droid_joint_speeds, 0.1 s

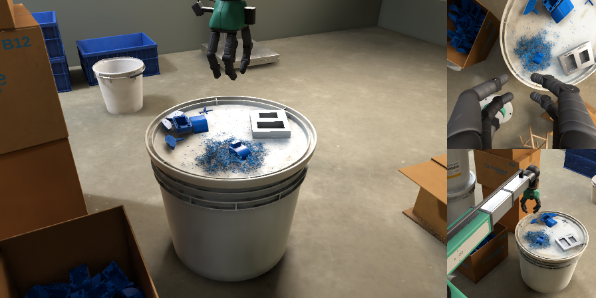R joints -13 159 146 0 -90 63, 814 173 679, -1 0 -100, 64 -77 -1, 35, tips 18 -28 146, 18 23 145, -18 23 145, -18 -23 145. Torso joints 595. Camera 86 497 966, 78 -33 -53, -39 -92 -1

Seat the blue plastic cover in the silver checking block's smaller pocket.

[0.21, 0.052, 0.053, -0.01, 0.07, 0.87, 0.65, 0.000, 0.000, 0.000, 0.000, 0.000, 0.000, 0.000, 0.000, 0.000, 0.000, 0.000, 0.000, 0.000]
